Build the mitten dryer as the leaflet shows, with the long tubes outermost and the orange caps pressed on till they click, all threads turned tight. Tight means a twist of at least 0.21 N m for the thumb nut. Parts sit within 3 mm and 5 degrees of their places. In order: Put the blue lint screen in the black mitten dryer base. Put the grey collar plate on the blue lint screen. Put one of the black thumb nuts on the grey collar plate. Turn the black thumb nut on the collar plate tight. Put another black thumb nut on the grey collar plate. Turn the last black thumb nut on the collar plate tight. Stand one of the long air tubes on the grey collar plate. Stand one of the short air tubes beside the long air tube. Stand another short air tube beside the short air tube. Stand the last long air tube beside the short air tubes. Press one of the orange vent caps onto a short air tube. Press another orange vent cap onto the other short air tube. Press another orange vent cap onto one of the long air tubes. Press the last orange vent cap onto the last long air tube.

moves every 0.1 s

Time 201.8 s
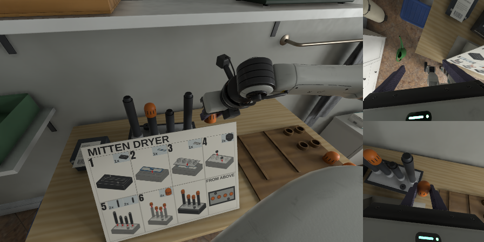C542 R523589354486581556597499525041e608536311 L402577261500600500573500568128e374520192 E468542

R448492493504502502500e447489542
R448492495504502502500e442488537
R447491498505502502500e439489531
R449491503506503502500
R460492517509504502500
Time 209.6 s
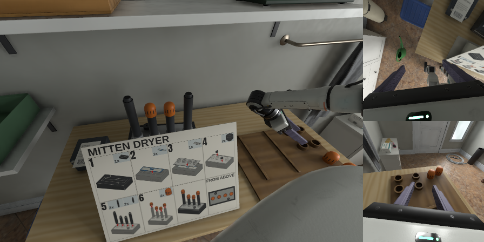C542 R625620357581556483480500402061e604544314 L402577261500600500573500568128e374521192 E468542

R528513489498516492500
R528513489498516493500
R528513489497516493500
R527512489497515494500
R523511490498510496500
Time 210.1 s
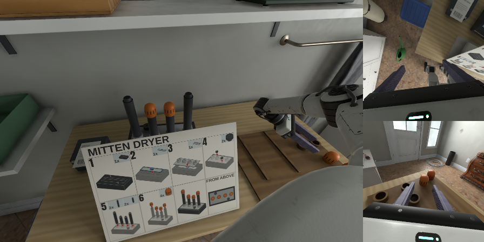C542 R640628351579543455451499413061e593555321 L402577261500600500573500568128e374521192 E468542

R519509491499505498500
R513506493500502499500
R507504497
R503502499
hold
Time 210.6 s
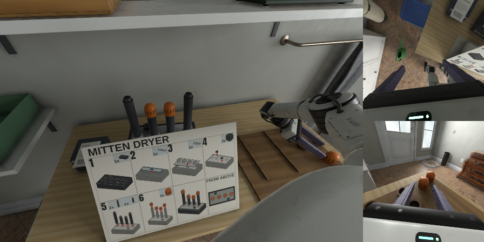C542 R646631348577541451446500416061e591559320 L402577261500600500573500568128e374521192 E468542

hold
hold
R507503494
R514507489
R518509487
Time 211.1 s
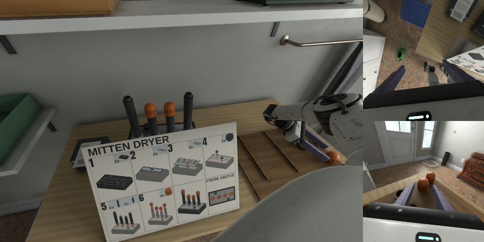C542 R649632345577541451447500415061e593558319 L402577261500600500573500568128e374521192 E468542

R517509488
R516509489
R514507491
R509504495
hold
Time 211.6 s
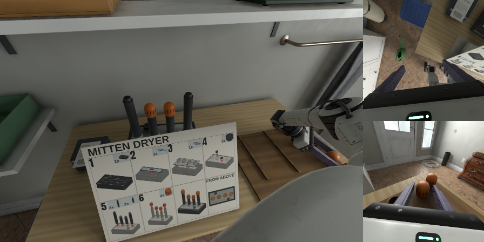C542 R657636340577541451447500415061e596560317 L402577261500600500573500568128e374521192 E468542

hold
R499500500500500500460
R500500500500500500460
R500500500500500500460
R500500500500500500460
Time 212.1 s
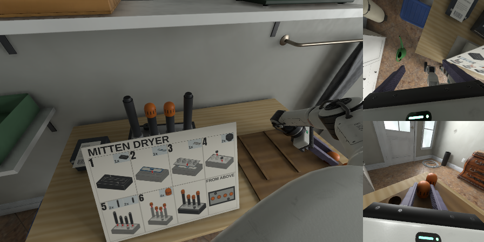C542 R657636340577541451447500415040e596560317 L402577261500600500573500568128e374521192 E468542

R500500500500500500490
R500500500500500500490
R500499500500500500490
R500491500
R498482501500499500500
R491478504501495502500
R482480507501491503500
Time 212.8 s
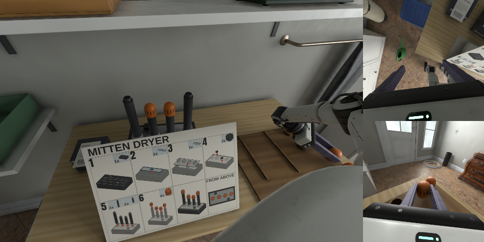C542 R655630341578542454450500414040e601553315 L402577261500600500573500568128e374521192 E468542

R473484510502488504500
R467487512502485505500
R465488514502483506500
R464488514502483506500
R463488514501483506500
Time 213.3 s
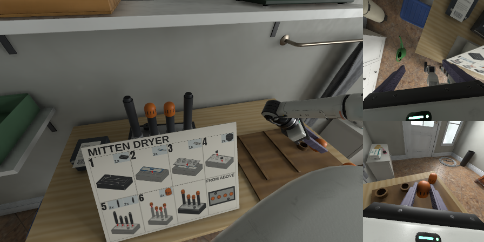C542 R638622348583552480477500403040e611544307 L402577261500600500573500568128e374521192 E468542

R463488514500483507500
R463488513500483507500
R463488514500483507500
R462489514499483507500
R462489513499483506500
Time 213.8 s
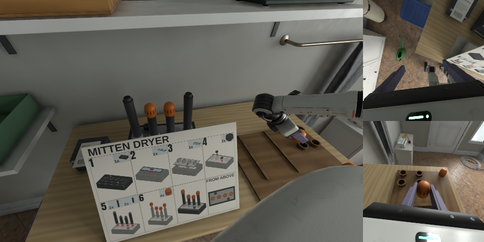C542 R619616355579561505506500400040e614541304 L402577261500600500573500568128e374521192 E468542

R462488512499483506500
R461487511498483506500
R460487511498482506500
R460487510498482506500
R460487508497482506500
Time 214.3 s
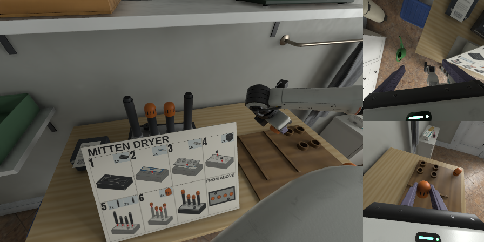C542 R598609361566570528539500408040e614540304 L402577261500600500573500568128e374521192 E468542

R459486507497482505500
R459486505497483505500
R459486504497483504500
R458485502497482504500
R457484500497481503500
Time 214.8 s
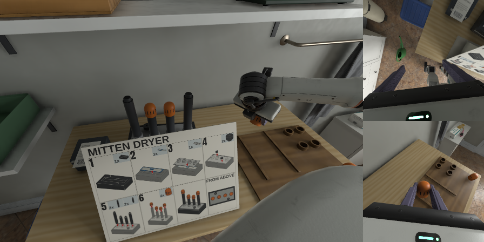C542 R573601364545578544570500428040e612540306 L402577261500600500573500568128e374521192 E468542

R457484498497482503500e492494509 Le500501500
R457484496497482503500
R457482494497482502500
R457482491497481501500
R456482488498481501500
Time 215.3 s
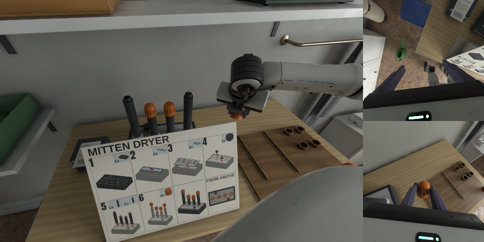C542 R549591361525582552590499457040e606537312 L402577261500600500573500568128e374521192 E468542

R455481486498481501500
R453480485499482501500
R452480484500482500500
R450480485502482500500e470488519
R448480488503483500500e467486519
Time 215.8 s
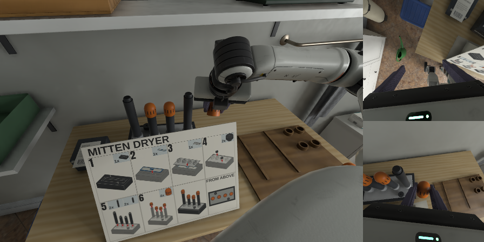C542 R523580353506582557600500490040e594533322 L402577261500600500573500568128e374521192 E468542

R447482491504485500500e462488519
R446483494506487501500e459489517
R445484498508490502500e456489515
R445486502510492502500
R445488507512494502500
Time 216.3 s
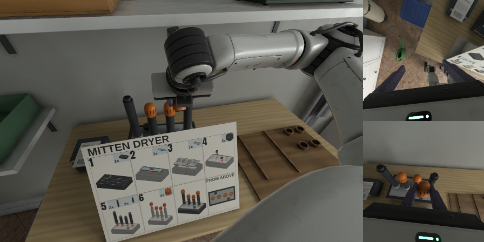C542 R494571351492574567599500512040e570526331 L402577261500600500573500568128e374521192 E468542

R446489511513497502500
R447491514515499503500e448493502
R447491516516500503500e449487497
R448491517516500503500e450482492
R451492516515500503500e453484489
